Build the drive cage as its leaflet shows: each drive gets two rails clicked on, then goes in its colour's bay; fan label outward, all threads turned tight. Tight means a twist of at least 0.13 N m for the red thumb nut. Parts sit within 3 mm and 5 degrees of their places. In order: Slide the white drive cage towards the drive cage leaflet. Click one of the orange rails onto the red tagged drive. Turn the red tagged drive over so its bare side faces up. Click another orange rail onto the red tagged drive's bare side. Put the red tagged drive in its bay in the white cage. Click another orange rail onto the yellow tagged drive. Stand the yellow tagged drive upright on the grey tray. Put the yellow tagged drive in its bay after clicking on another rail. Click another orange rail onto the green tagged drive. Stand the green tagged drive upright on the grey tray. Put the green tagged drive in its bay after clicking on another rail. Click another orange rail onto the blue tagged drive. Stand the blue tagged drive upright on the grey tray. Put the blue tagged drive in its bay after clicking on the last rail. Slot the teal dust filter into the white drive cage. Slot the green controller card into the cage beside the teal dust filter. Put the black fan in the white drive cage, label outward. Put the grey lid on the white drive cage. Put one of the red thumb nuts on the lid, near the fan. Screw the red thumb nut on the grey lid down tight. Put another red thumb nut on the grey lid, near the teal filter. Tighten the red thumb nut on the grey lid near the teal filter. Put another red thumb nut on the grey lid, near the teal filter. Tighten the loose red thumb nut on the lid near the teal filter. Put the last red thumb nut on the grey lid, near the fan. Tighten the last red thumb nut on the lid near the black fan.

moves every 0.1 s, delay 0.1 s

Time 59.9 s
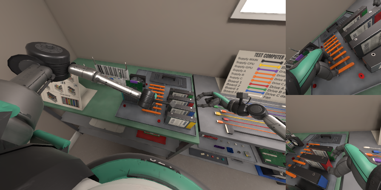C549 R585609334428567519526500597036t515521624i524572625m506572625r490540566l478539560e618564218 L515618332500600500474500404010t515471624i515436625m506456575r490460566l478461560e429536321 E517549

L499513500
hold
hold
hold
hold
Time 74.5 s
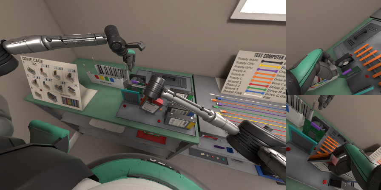C549 R514598332500600500528500596022t516527625i523564626m506564625r490543556l478542551e581571271 L486577373500600500473500404009t515470624i515436626m507457574r490460566l478461560e403522308 E517549

Rt500499500i500503500m500503500
R501499500t500497500i500504500m500503500
R500490500t499492499i500508500m500508500r500499502l501499502
R500481500500499500500t499491500i500509500m500510500r500498506l501499505
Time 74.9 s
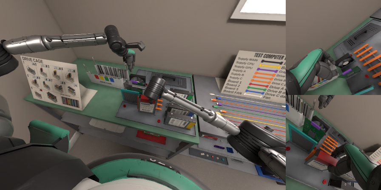C549 R514599332500600500527500596028t516524625i523567626m507567626r490543556l478541551e582572270 L486577373500600500473500404009t515470624i515436626m507457574r490460566l478461560e403522308 E517549

R499478500500493499500t500494500r500498504l501500504
R500480499500486498500t500498500r500497504l501500503
R500487499501476497500r500498504l500500502
R500495500501467496500
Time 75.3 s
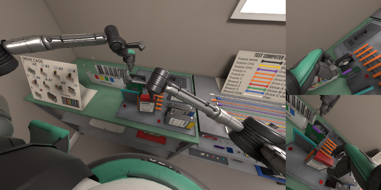C549 R514590332501600500517500599044t515517625i523576626m507576626r490541561l478540556e583568272 L486577373500600500473500404009t515470624i515436626m507457574r490460566l478461560e403522308 E517549

R500500499501462496500l500500502
R500501499501462496500r500501502e524488492
R500500499501462496500l501500502
R500501499501462497500
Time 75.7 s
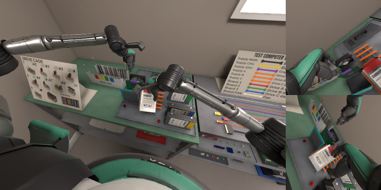C549 R514589332507600504464498593044t515517624i523576626m507577626r490539564l478540558e592564269 L486577373500600500473500404009t515470624i515436626m507457574r490460566l478461560e403522308 E517549

R500501499502462498500
R501501498503461498500l500499501
R501500498503461499500
R501500499503462499500
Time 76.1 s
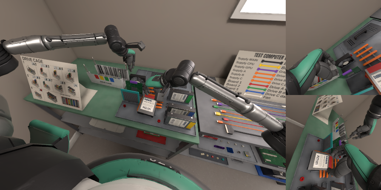C549 R514589332507599512419499559044t515517624i523576626m507577626r490540566l479539559e599560267 L486577373500600500473500404009t515470624i515436626m507457574r490460566l478461560e403522308 E517549

R501500500504462499500
R502500500504462500500
R503501499504462500500
R504501499504462500500
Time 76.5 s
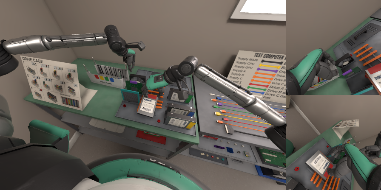C549 R514589332500598520400499505044t515517624i523576626m507577626r490540566l479539560e599558268 L486577373500600500473500404009t515470624i515436626m507457574r490460566l478461560e403522308 E517549

R505501499503462501500
R506500500503462502500
R507500500503462503500
R508501500503462503500
